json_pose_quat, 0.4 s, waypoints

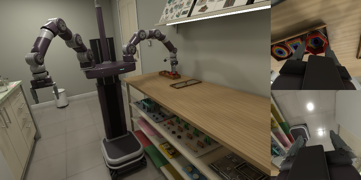R 425 -469 189, 0 0 -100, 0 -100 0, 94. L 30 675 70, 0 -1 -100, 88 -47 0, 67. Base. Camera 1365 -305 478, -88 34 -33, 40 91 -10
{"right": {"position": [0.425, -0.469, 0.189], "rotation": [0.000, -1.000, 0.000, 0.001], "gripper": 0.094}, "left": {"position": [0.030, 0.675, 0.070], "rotation": [0.003, 0.857, 0.515, -0.001], "gripper": 0.067}, "base": [0.000, 0.000, 0.000]}

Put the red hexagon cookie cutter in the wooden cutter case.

{"left": {"position": [0.031, 0.676, 0.045], "rotation": [0.003, 0.857, 0.515, 0.000], "gripper": 0.062}}
